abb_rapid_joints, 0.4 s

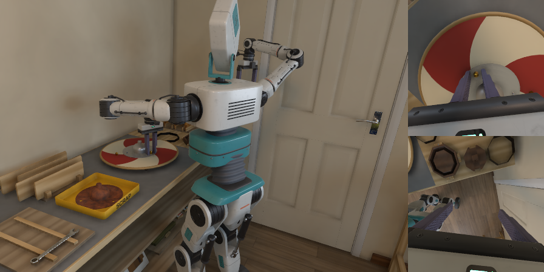R joints 16 126 -3 99 127 -98 6, 316 -478 359, 0 0 -100, 0 -100 0, 128. L joints 83 32 -97 101 -98 81 -111, 440 119 41, 0 0 -100, 2 100 0, 30. Torso joints 381. Base. Camera -810 904 684, 68 -64 -35, -67 -74 5
T_ROB_R: MoveAbsJ [15.6,126.0,-2.9,99.2,127.0,-97.9,5.9], vmax, fine, tool0;
T_ROB_R: g_MoveTo 128.0;
T_ROB_L: MoveAbsJ [83.3,32.4,-97.0,101.4,-97.7,80.7,-111.3], vmax, fine, tool0;
T_ROB_L: g_MoveTo 30.0;
Set_torso [380.5];
Set_base [0.0,0.0,0.0];

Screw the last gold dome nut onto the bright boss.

T_ROB_R: MoveAbsJ [15.7,126.0,-2.9,99.3,127.0,-97.9,5.9], vmax, fine, tool0;
T_ROB_L: MoveAbsJ [83.6,32.5,-96.2,101.8,-97.3,81.6,-102.8], vmax, fine, tool0;
